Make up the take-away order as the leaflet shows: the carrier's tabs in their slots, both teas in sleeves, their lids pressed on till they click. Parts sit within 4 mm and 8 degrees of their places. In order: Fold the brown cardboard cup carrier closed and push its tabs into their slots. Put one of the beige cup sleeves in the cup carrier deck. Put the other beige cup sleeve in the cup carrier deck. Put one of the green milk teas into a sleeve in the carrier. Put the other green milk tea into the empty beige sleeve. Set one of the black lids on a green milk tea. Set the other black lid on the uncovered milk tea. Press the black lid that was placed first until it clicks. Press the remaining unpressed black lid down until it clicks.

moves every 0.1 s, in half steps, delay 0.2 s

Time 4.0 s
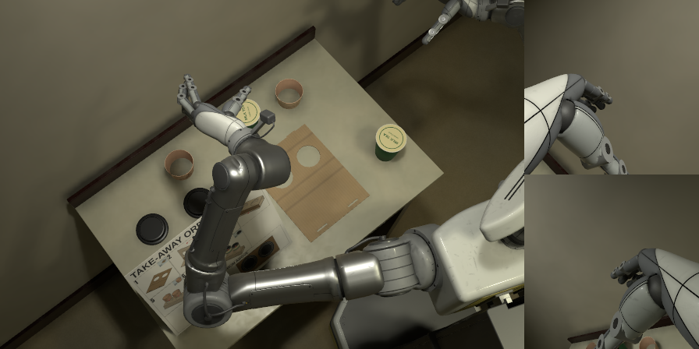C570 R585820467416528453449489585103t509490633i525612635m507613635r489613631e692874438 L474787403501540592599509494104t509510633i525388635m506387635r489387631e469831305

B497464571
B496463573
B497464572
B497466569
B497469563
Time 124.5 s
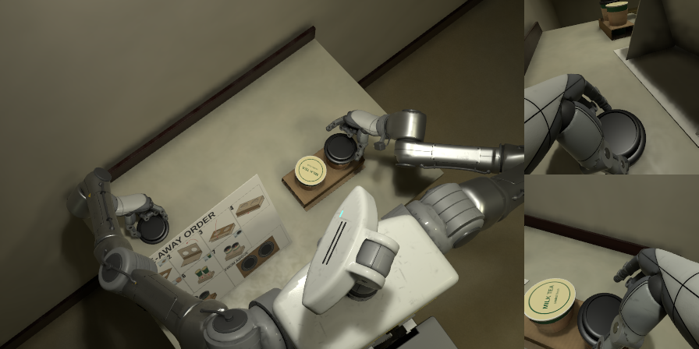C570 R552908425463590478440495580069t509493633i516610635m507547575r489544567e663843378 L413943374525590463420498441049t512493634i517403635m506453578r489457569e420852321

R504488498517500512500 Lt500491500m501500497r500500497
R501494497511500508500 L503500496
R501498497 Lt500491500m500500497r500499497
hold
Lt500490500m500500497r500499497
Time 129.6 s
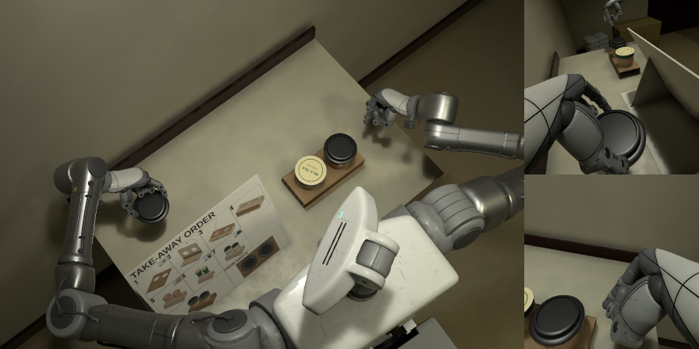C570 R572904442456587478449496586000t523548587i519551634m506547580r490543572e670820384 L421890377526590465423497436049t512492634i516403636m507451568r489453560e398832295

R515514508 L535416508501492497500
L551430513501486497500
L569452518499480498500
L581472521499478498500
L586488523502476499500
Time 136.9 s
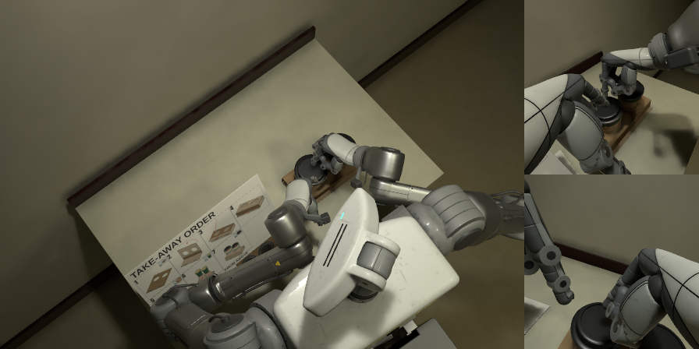C570 R531905409453588494442474577000t523548587i519551634m506547580r490543572e650870357 L531893377544590503513498401068t509506634i516391635m507453580r489457571e445880303

hold
R499518498
R499536498
R498536496
R498530496
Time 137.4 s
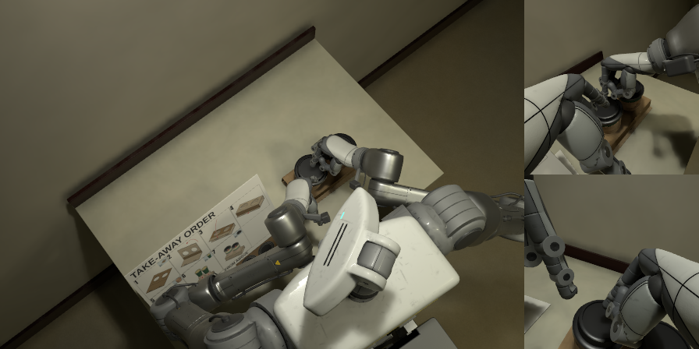C570 R531908409453588494442474577000t523548587i519551634m506547580r490543572e650870357 L531893377544590503513497401068t509506634i516391635m507453580r489457571e445880303

R501526497
R501524497
R500536496
R500544496
R502544495
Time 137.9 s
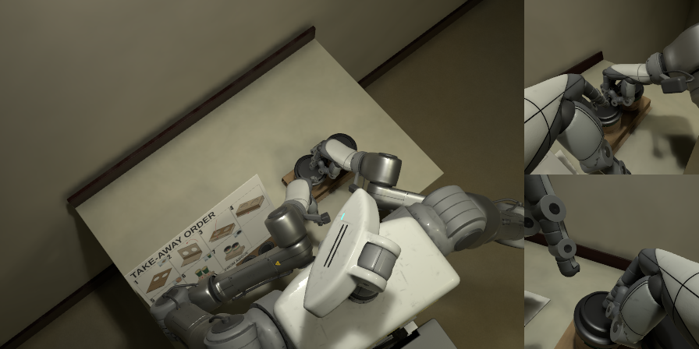C570 R531913409452588495442472577000t523548587i519550634m506547580r490543572e648872354 L532892377544590503513498401068t509506634i516391635m507453580r489457571e445880303

Ri500502501
R501544497
Ri499502500
R499540498i499503501
R499520498
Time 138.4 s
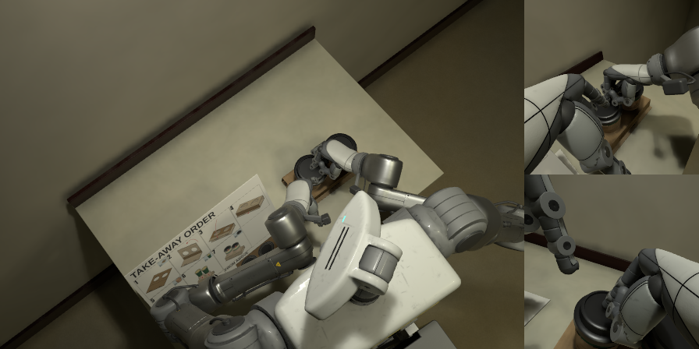C570 R531914409451587496442471576000t523548587i519551634m506547580r490543572e648873353 L532893377544590503513498401068t509506634i516391635m507453580r489457571e445880303

R499498498i499503501
R500472500e509486524
R504448503i499501500
R518440509i499500500
R535446521i500501500
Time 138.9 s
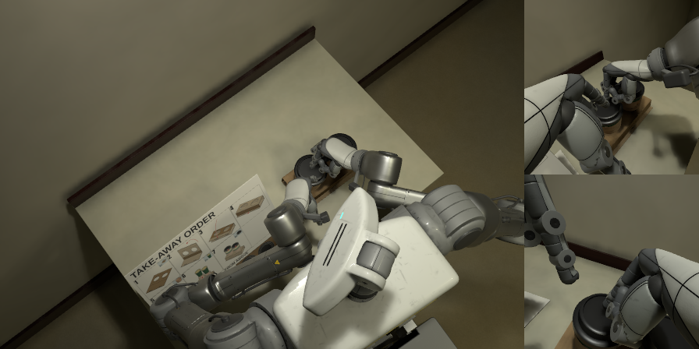C570 R531910409453588494442474577000t523548587i519552635m506547580r490543572e649871355 L531893378544590503513497401068t509506634i516391635m507453580r489457571e445880304

R557458539i500501500
R570470553
R577476558
R573478556i500502501
R558482541
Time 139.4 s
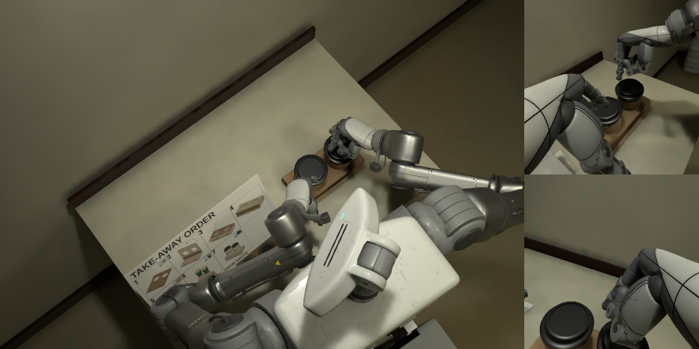C570 R545898419453588494442474577000t522548587i519550634m506547580r490543572e661856364 L532893377544590503513497401068t509506634i516391635m507453580r489457571e445880303

R538486528
R520492513
hold
hold
hold
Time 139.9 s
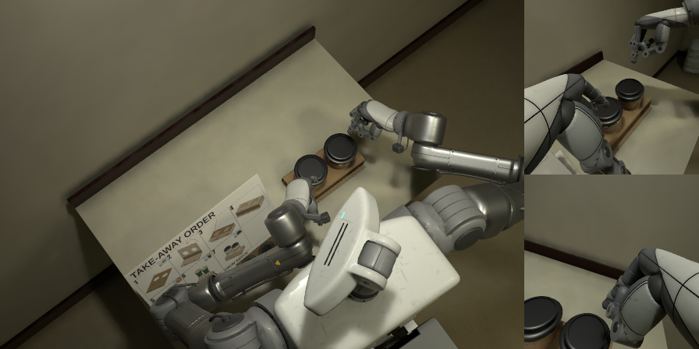C570 R557895428453588494442474577000t523548587i519551634m506547580r490543572e669840369 L531893377544590503513497401068t509506634i516391635m507453580r489457571e445880303

hold
hold
hold
hold
hold
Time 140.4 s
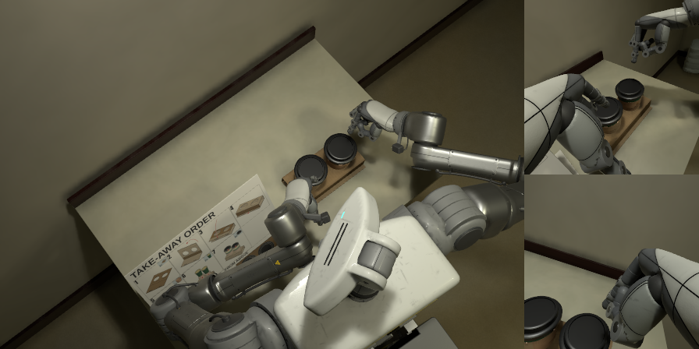C570 R557895428453588494442474577000t523548587i519551634m506547580r490543572e669840368 L531893378544590503513497401068t509506634i516391635m507453580r489457571e445880303

R499498498
hold
hold
hold
hold
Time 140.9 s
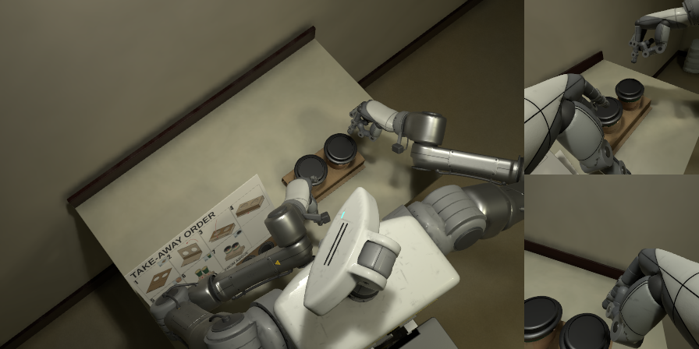C570 R557895428453588494442474577000t523548587i519551634m506547580r490543572e669840368 L531893378544590503513497401068t509506634i516391635m507453580r489457571e445880303

done
